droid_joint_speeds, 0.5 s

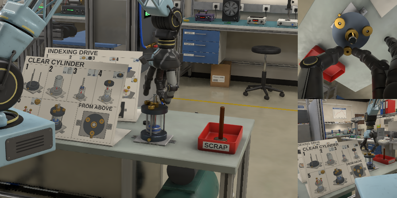R joints 8 32 8 101 -6 48 -64, 729 -21 162, 0 0 -100, 40 92 0, 16, tips 0 -20 175, 30 95 176, 0 19 178, -30 98 175. Torso joints 475. Camera -582 -1121 602, 72 65 -26, 67 -74 2

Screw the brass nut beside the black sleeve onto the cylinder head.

[0.00, 0.02, 0.00, 0.01, 0.00, -0.03, 0.00, 0.99, 0.000, 0.000, 0.000, 0.000, 0.000, 0.000, 0.000, 0.000, 0.000, 0.000, 0.000, 0.000, 0.000]
